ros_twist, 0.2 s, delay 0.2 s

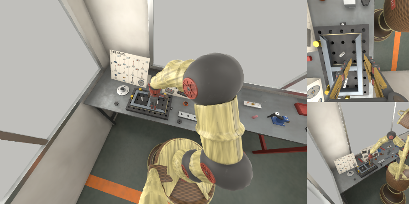R 439 215 133, 0 0 -100, -98 19 0, 45. Base. Camera 42 199 891, 49 3 -87, 7 -100 0

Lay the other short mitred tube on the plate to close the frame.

twist: {linear: {x: -0.036, y: -0.280, z: 0.002}, angular: {x: 0.01, y: 0.00, z: 0.04}}
gripper: {position: 0.045}
cmd_vel: {linear: {x: 0.000, y: 0.000}, angular: {z: 0.00}}
